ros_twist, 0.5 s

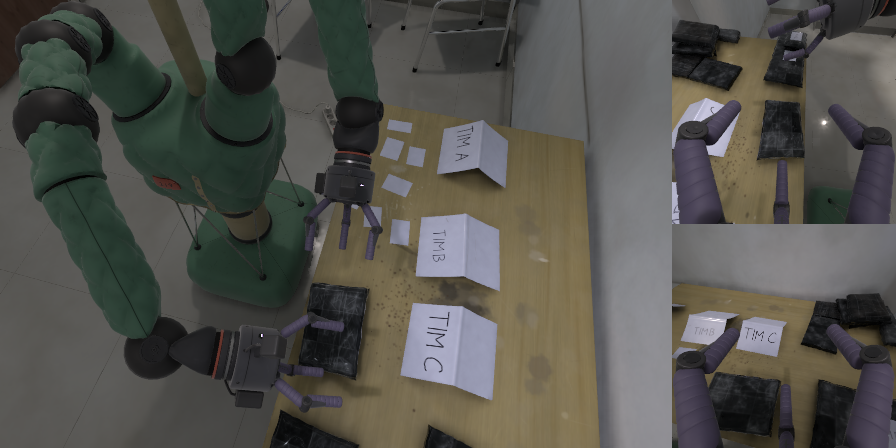R 519 491 238, -18 92 -34, 78 35 53, 102. L 339 451 225, 86 8 -50, 33 -84 43, 102. Camera 587 511 825, -45 -12 -89, -25 97 0

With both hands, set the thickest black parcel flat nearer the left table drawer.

right_twist: {linear: {x: 0.000, y: -0.001, z: -0.091}, angular: {x: 0.00, y: 0.00, z: 0.00}}
right_gripper: {position: 0.102}
left_twist: {linear: {x: -0.002, y: 0.001, z: -0.090}, angular: {x: 0.00, y: 0.00, z: 0.00}}
left_gripper: {position: 0.102}
